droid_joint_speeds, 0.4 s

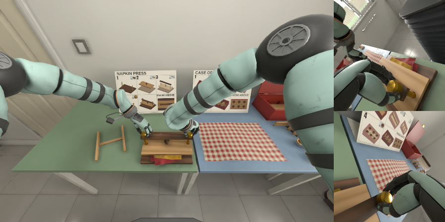R joints 130 24 -132 102 122 -77 173, 480 -111 124, -1 0 -100, 46 -89 0, 20, tips 14 22 105, 20 55 105, 5 54 105. L joints 119 46 -136 90 -12 52 58, 483 114 125, 0 0 -100, 31 95 0, 19, tips 11 -23 104, 20 -56 105, 5 -54 105. Torso joints 239. Base. Head 0 34. Camera 153 1 571, 74 0 -67, 0 -100 0

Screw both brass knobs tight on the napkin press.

[0.12, -0.22, -0.22, -0.19, 0.49, 0.11, -0.01, 0.94, 0.000, 0.000, 0.000, 0.000, 0.000, 0.000, 0.000, 0.000, 0.000, -0.14, -0.02, 0.20, -0.19, -0.41, 0.40, -0.23, 0.94, 0.000, 0.000, 0.000, 0.000, 0.000, 0.000, 0.000, 0.000, 0.000, 0.000, 0.000, 0.000, 0.000, 0.00, 0.00]
